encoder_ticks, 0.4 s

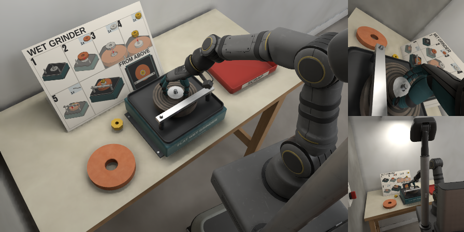R joints -8 10 7 117 46 34 -78, 442 186 130, 0 0 -100, 53 85 0, 48, tips 13 8 105, 20 69 106, 5 69 105. Torso joints 503. Base. Camera -126 464 881, 52 -25 -81, -42 -91 2
1958,2163,2128,3375,2574,2430,1155,48,13,8,105,20,69,106,5,69,105,503,0,0,2048

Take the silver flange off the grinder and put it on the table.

1959,2163,2128,3375,2575,2431,1154,30,14,34,100,19,55,103,4,54,102,503,0,0,2048
